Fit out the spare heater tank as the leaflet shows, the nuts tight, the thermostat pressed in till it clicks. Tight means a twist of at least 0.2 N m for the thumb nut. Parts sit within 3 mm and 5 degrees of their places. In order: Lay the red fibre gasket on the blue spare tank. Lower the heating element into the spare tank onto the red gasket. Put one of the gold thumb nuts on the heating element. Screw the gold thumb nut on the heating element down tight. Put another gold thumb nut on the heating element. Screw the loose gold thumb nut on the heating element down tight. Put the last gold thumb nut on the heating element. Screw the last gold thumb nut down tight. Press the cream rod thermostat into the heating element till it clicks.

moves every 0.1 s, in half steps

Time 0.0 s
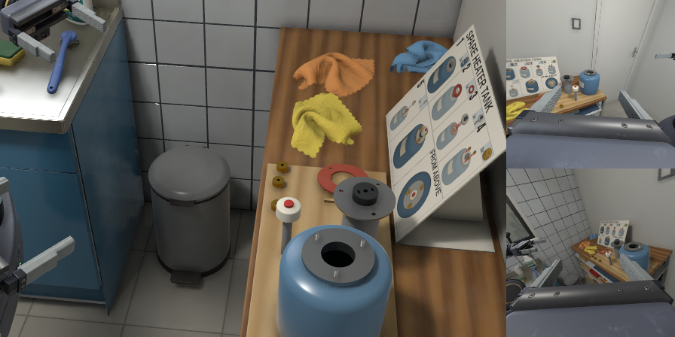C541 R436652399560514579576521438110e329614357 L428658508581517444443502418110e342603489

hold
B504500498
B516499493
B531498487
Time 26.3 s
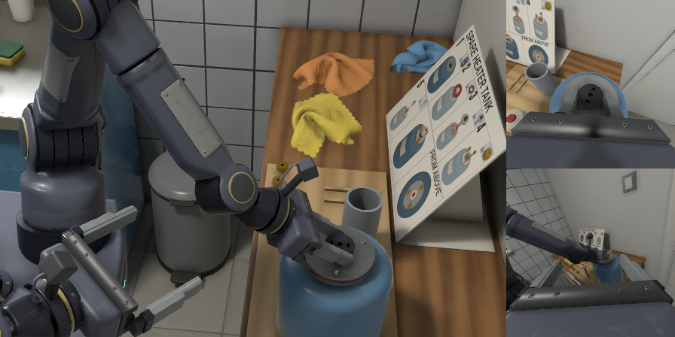C541 R476652386570514570567521429110e364614359 L538702434577562513516500401045e449605450

hold
hold
hold
hold
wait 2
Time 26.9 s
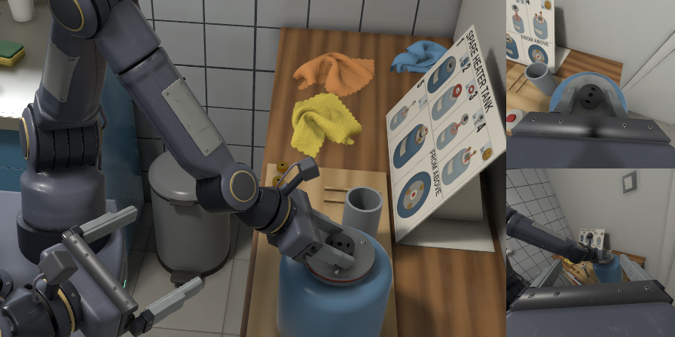C541 R476652386570514570567521429110e364614359 L538702434577563512516500401056e449605450

L497490501
L497480501
L500472500e484490514
L499470502500502500500
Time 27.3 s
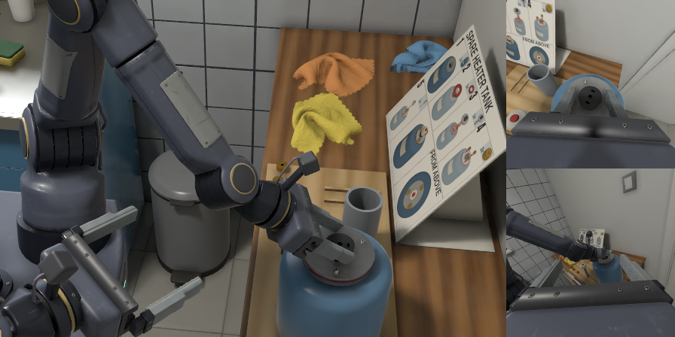C541 R476652386570514570567521429110e364614359 L538699433577563512516500401056e448603453

L496474507501510503500
L495482515500518504484
L490492529499532511500
L487498536499542515500
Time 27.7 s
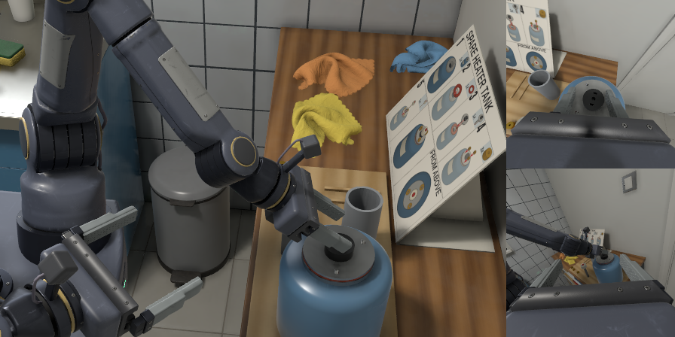C541 R476652386570514570567521429110e364614359 L537695436575566502503500400054e445601463

L485500535502540514500
L487500527503534513500
L488500523501532512500e507504586
L489502526502530510500e511512595
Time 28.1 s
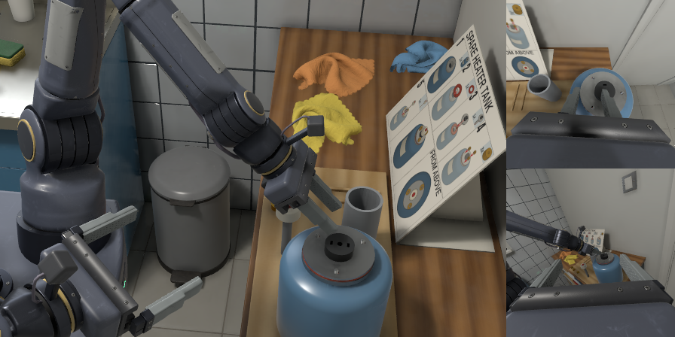C541 R476652386570514570567521429110e364614359 L534695442566573484476500403040e445600481

L491502527505530509500
L489502526505530509500
L488502523505528509500
L488506525505530509500
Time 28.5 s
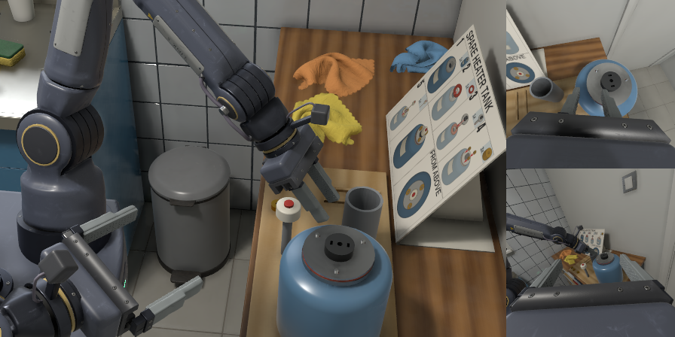C541 R476652386570514570567521429110e364614359 L532696448557578473457500410040e446603497

L486512529506536510500
L485516535508540511500
L483522539510544512500
L480528544512550512500
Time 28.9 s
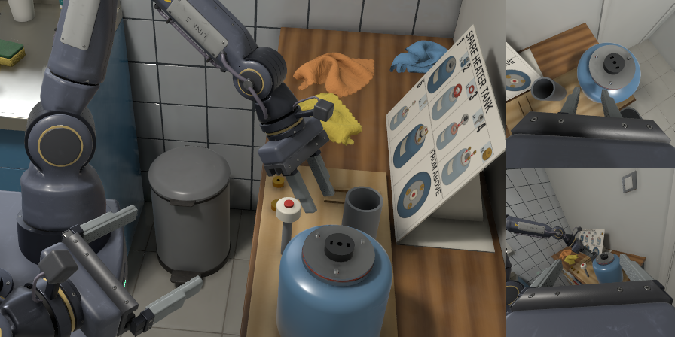C541 R476652386570514570567521429110e364614359 L529699455542583464433501425040e447608508

L477534551514556512500e523542565
L476536557517558511500e527552571
L478538558518558509500e526558569
L477538560519560507500e525566566
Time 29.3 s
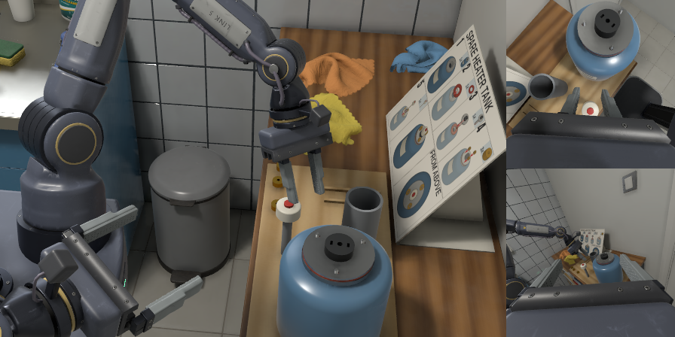C541 R476652387570514570567521429110e364614359 L525707466519590461409501459040e453618522

L479538561520558505500e523558554
L480538564521558504500e521544535
L481540562521558502500
L481544562522558500500
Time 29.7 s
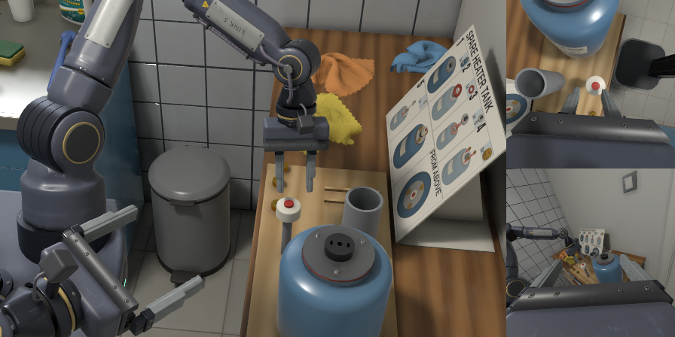C541 R476652387570514570567521429110e364614359 L520715480501596471400502501040e457628531

L481550560521558497500
L483558561521558495500
L483564561520558492500
L485568562520558492500
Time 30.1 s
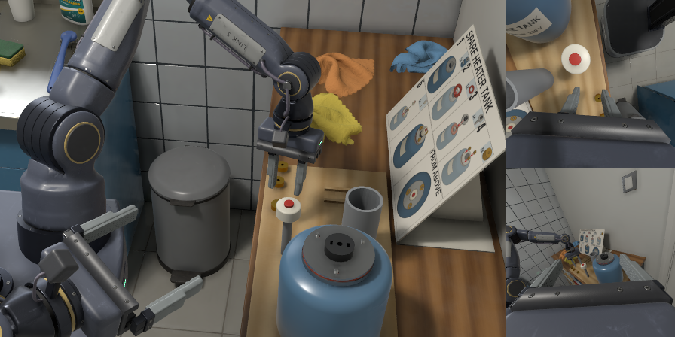C541 R476652387570514570567521429110e364614359 L517727493496599486410502543040e459634534

L487566558518556491500
L489556548515546492500
L490542538512536493500
L494524521507522495500
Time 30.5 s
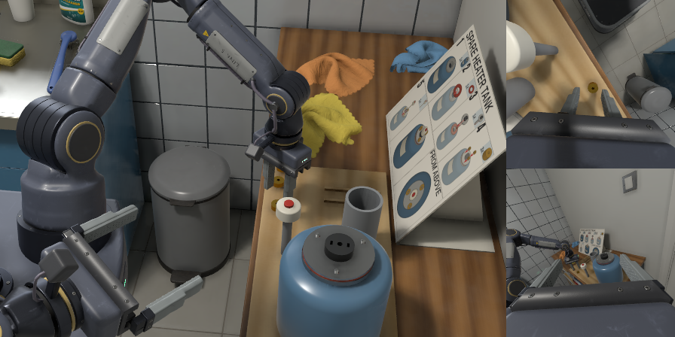C541 R476652387570514570567521429110e364614359 L515740503498600499430500571040e459638537

L497510510504510497500
hold
hold
hold
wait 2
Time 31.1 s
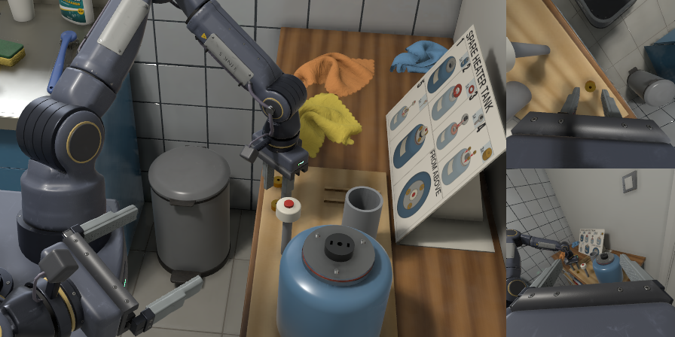C541 R476652387570514570567521429110e364614359 L515741505500600500433499574040e459639538

L499498497
L500498496
hold
L498500499
hold
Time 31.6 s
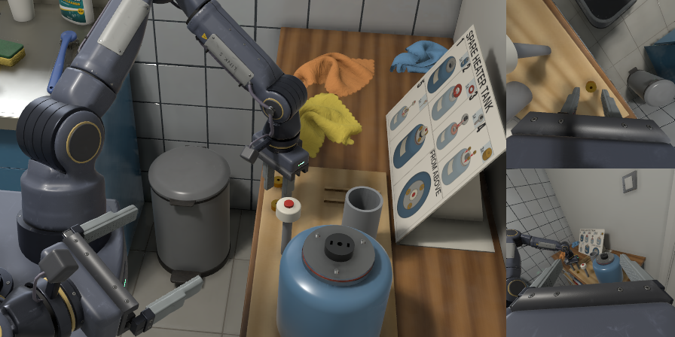C541 R476652387570514570567521429110e364614359 L515741504500600500433499574040e460639537

hold
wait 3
L498508499
L498520499
L496532498
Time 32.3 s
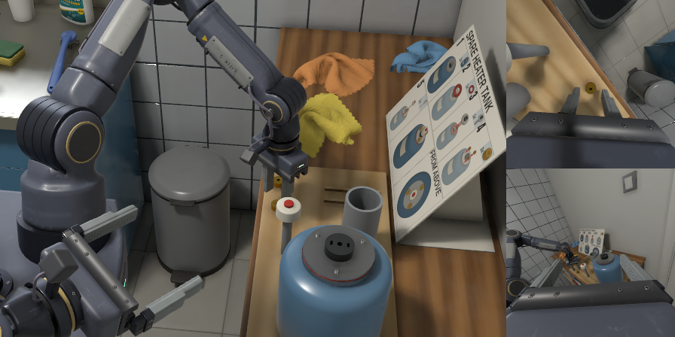C541 R476652387570514570567521429110e364614359 L515743504499600500433500574040e460640538

L496540498
L496534498
L500520500
L500508500
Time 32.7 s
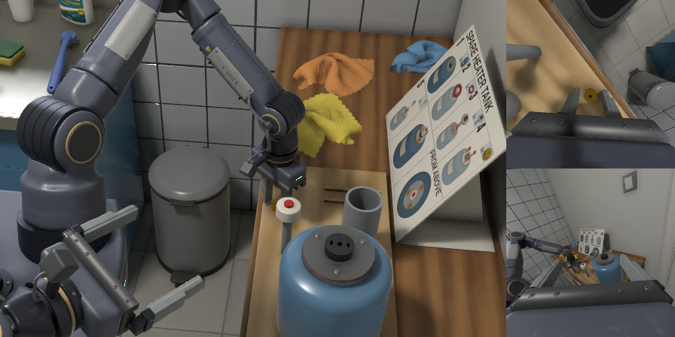C541 R476652387570514570567521429110e364614359 L514750504499600500433499574040e463644539

hold
L498498499
L498498499498500499460
hold
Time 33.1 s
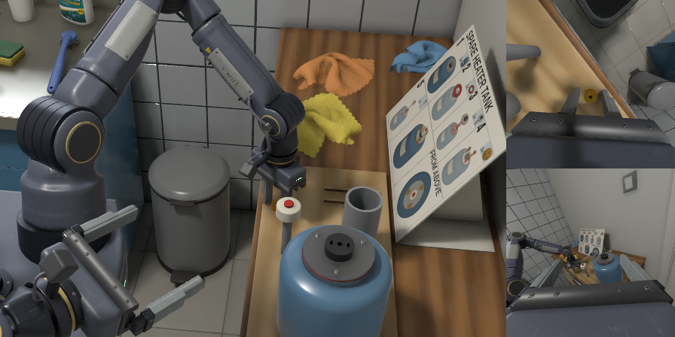C541 R476652387570514570567521429110e364614359 L514751504500600500433500574040e463644539

hold
hold
hold
hold
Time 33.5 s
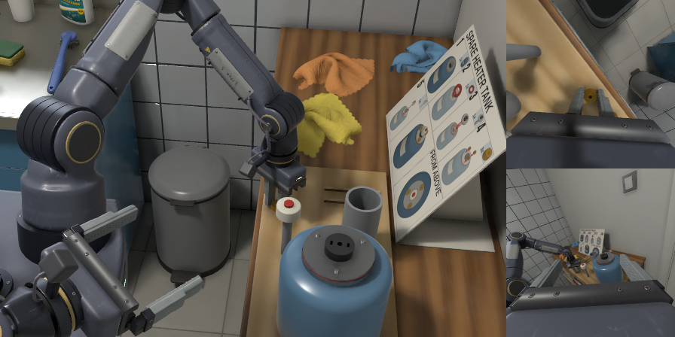C541 R476652387570514570567521429110e364614359 L514751504500600499433500574024e463644539

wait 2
L498498499
L498492499
L498484499
L499478497
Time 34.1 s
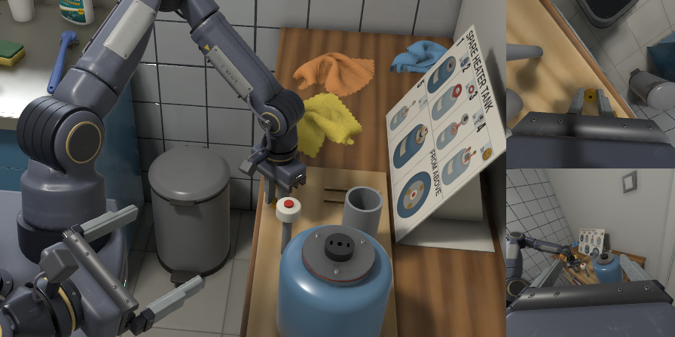C541 R476652387570514570567521429110e364614359 L514749504500600499433500574024e462643539

L500474496
L501462489502504501500
L504448479500506500500
L505430467500510500500
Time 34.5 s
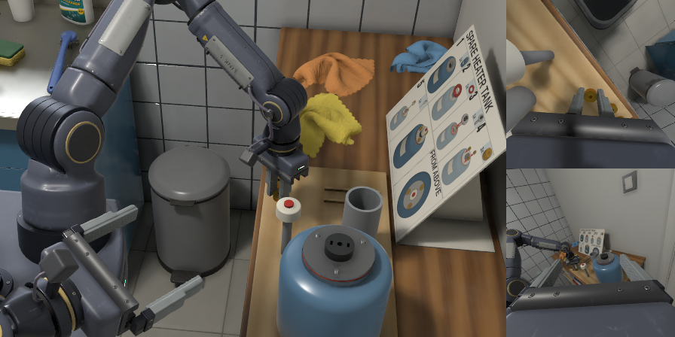C541 R476652387570514570567521429110e364614359 L515740501500600500435500576024e461639537

L508416457500514500500
L509406451500516500500
L510404445500516500500
L511412438500518500500
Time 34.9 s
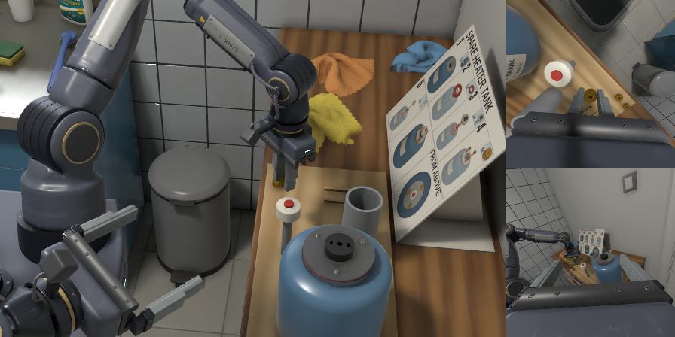C541 R476652387570514570567521429110e364614359 L517720490500600500445500584024e459630531

L513422428500522500500
L514434418500526500500
L516442410500528500500
L518444406500528500500
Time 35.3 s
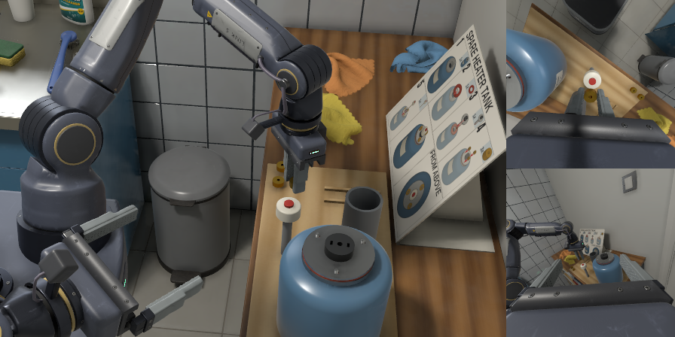C541 R476652387570514570567521429110e364614359 L521706472500600500462500593024e464627525

L519446402500530500500
L518450402500530500500
L518456402500530500500
L515472411498528499500
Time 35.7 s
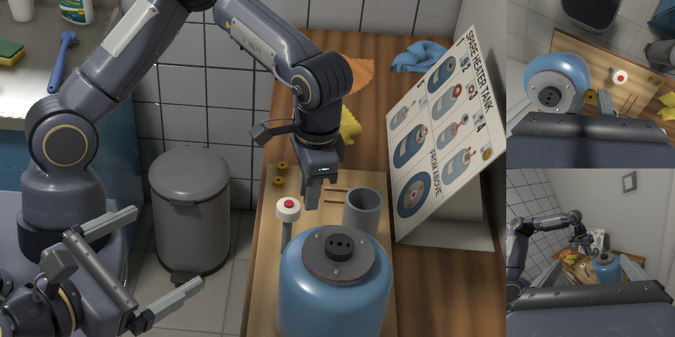C541 R476652386570514570567521429110e364614359 L525696451500600500484500599024e476629514

L513488424498524499500
L510506445500516500500
L505516467501510498500
L503518486
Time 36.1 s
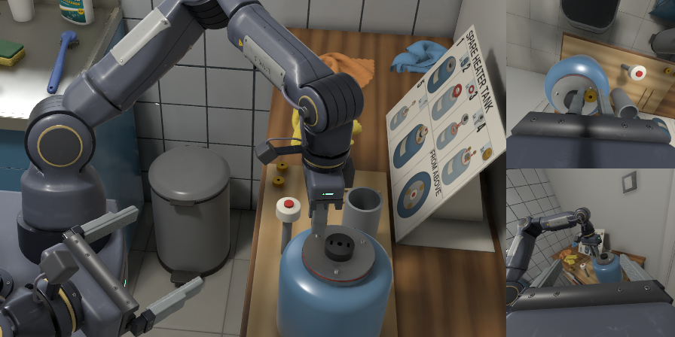C541 R476652386570514570567521429110e364614359 L527698441500600500495500600024e484632506

L499514497
L497506501
L497502501
hold
hold
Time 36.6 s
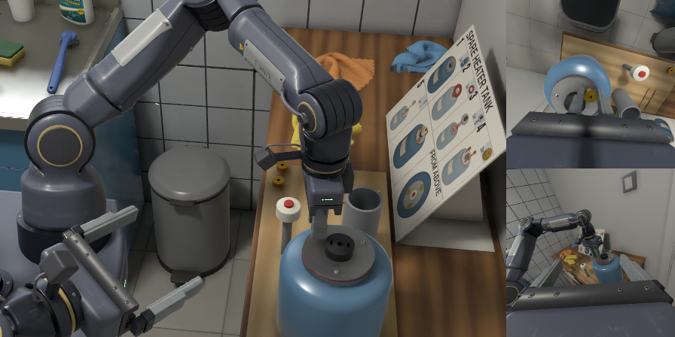C541 R476652386570514570567521429110e364614359 L527700441500600500495500600024e485633506

hold
hold
hold
L496498503
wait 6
L499500502
L499504502
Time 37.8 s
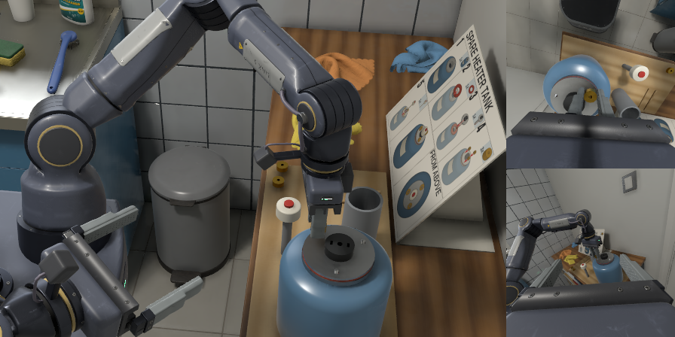C541 R476652386570514570567521429110e364614359 L527700441500600500495500600024e485633506

L497506501
L498506499
L498504499
L497504501
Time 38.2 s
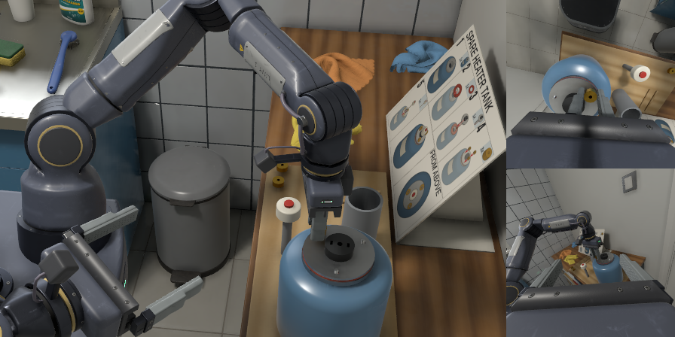C541 R476652386570514570567521429110e364614359 L527701441500600500495500600024e485634506

L497506501
hold
L499502502500500500500
hold
hold
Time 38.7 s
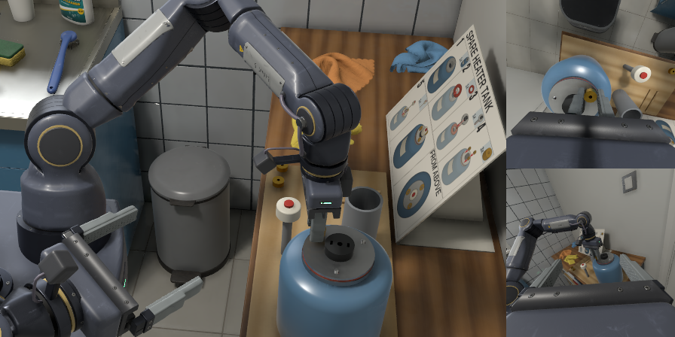C541 R476652386570514570567521429110e364614359 L527702441500600500495500600024e485634506

L499502502500546500505
L500502504500594500500
L500502504500616500500
L502502505500608500500
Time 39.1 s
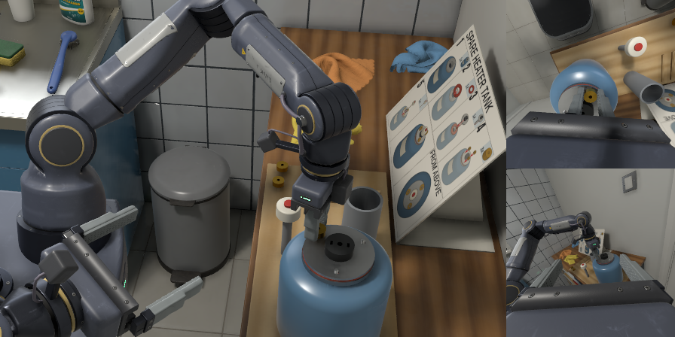C541 R476652386570514570567521429110e364614359 L527702441500600500555500583024e487638508

L501502503500578500500
L501502503500542500500e509520504
L499502502500526500500
L498502499502524501500e519540507
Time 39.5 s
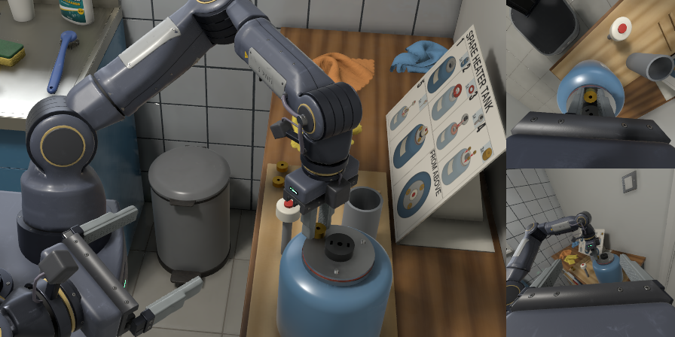C541 R476652386570514570567521429110e364614359 L527702442500600500579500562024e488642510

L498502499502524501500e539590511
L498502495500522500500e557646502
L499500497498518499500e559682480
L499502502e538644477
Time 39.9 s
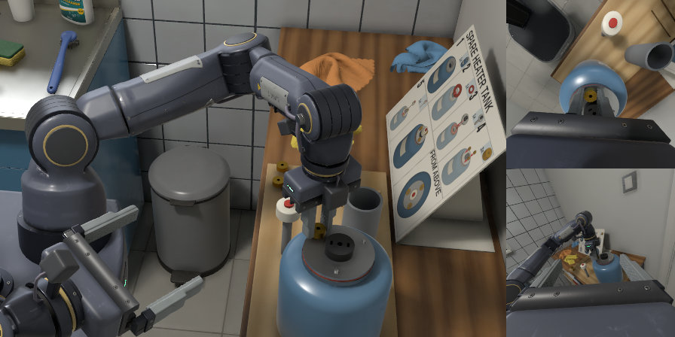C541 R476652387570514570567521429110e364614359 L527702442500600500587500550023e498668509

Le514566485
Re500500500
hold
hold
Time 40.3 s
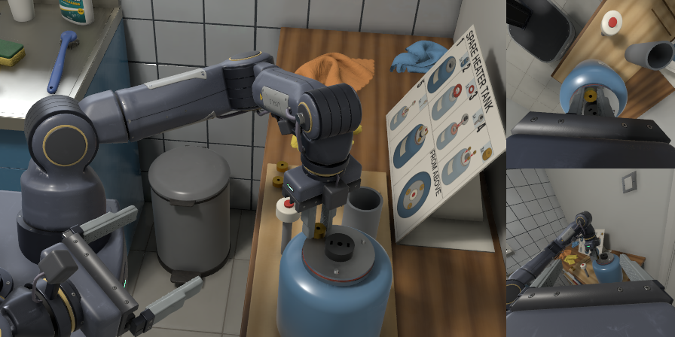C541 R476652386570514570567521429110e364614359 L527702442500600500587500550023e500675507

hold
hold
L498502504500500500513
hold
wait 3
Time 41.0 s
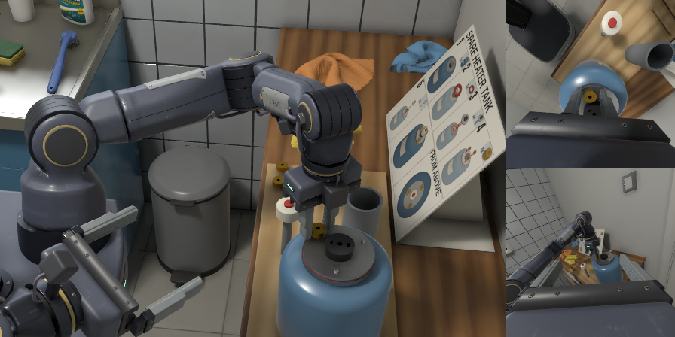C541 R476652386570514570567521429110e364614359 L527702442500600500587500550036e500676508

hold
L496496498500498500500
L496488498500490500500
L497482501500482500500e498476499
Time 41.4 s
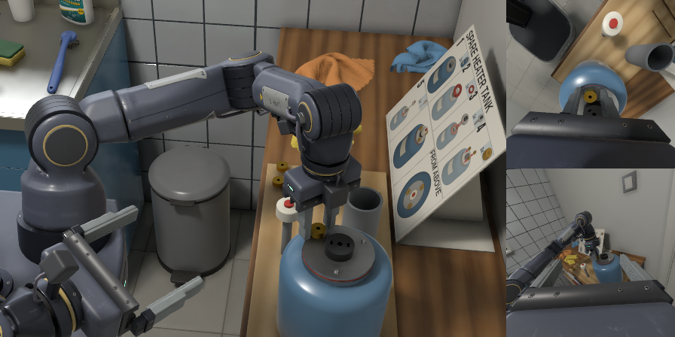C541 R476652386570514570567521429110e364614359 L527701442500600500585500552036e500675507

L497482501500472500500e492462507
L497486501500456500500e488448512
L498492499500430500500e476418517
L498496499500408500500e463390515
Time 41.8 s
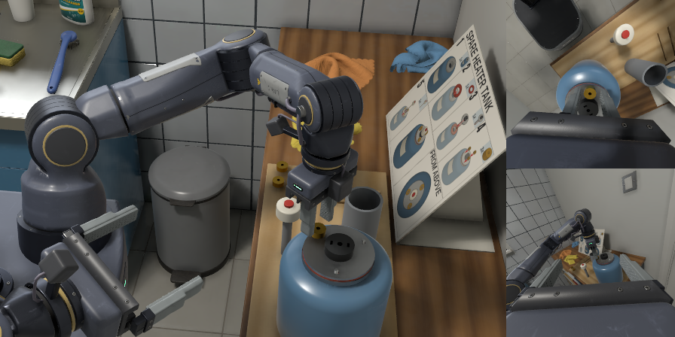C541 R476652386570514570567521429110e364614359 L527699442500600500563500578036e497663510

L497498501500398500500
L497498501498394499500
L500500500497394501500
L498498499497394501500
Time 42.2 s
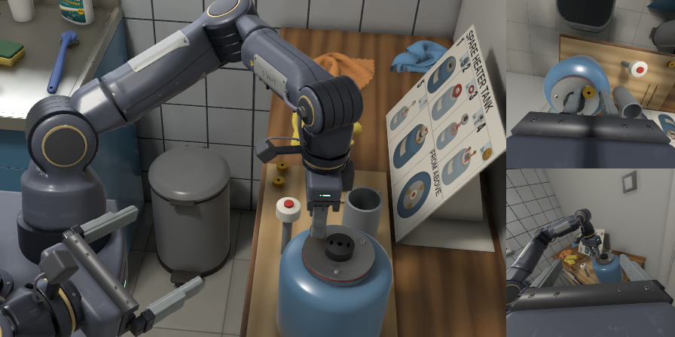C541 R476652386570514570567521429110e364614359 L527699442500600500492500600036e492651511

L498498499500394500500
L496498500500396500500
L496498500500396500500
L497498501500394500500
